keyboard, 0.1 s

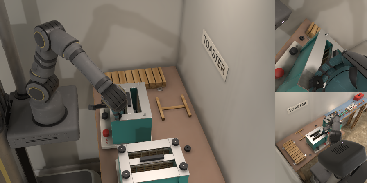R -69 842 840, 0 100 0, 12 0 99, 19, tips 12 24 104, 18 56 105, 3 55 104. Base. Camera 1009, 0 65 76, 100 0 0

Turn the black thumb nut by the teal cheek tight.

> w1 e12 x15 thumb 0 -3 1 index 0 2 1 middle 0 1 0
